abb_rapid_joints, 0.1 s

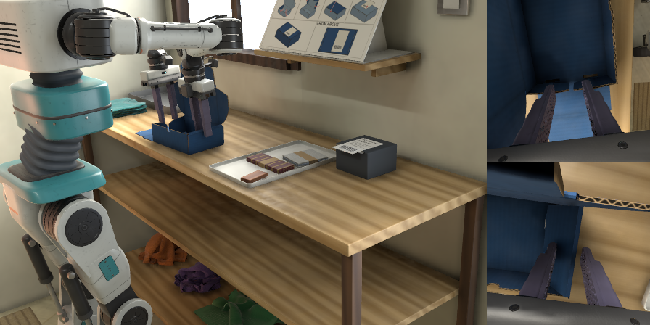R joints 84 19 -100 94 78 -77 79, 458 -43 862, 9 0 -100, -3 -100 0, 36. L joints 65 41 -72 99 74 -88 -36, 469 170 870, 2 -10 -100, -100 1 -2, 40. Torso joints 390. Base. Camera -541 -1432 1350, 60 73 -33, 75 -65 -6
T_ROB_R: MoveAbsJ [84.1,18.9,-100.0,94.1,78.4,-77.4,79.4], vmax, fine, tool0;
T_ROB_R: g_MoveTo 36.0;
T_ROB_L: MoveAbsJ [64.6,40.8,-72.2,98.9,73.6,-88.2,-36.2], vmax, fine, tool0;
T_ROB_L: g_MoveTo 40.0;
Set_torso [390.3];
Set_base [0.0,0.0,0.0];

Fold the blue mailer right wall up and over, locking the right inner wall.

T_ROB_R: MoveAbsJ [87.1,17.4,-98.9,93.5,81.8,-79.5,79.4], vmax, fine, tool0;
T_ROB_R: g_MoveTo 35.8;
T_ROB_L: MoveAbsJ [63.2,40.2,-73.4,97.4,73.1,-87.3,-36.9], vmax, fine, tool0;
T_ROB_L: g_MoveTo 41.7;
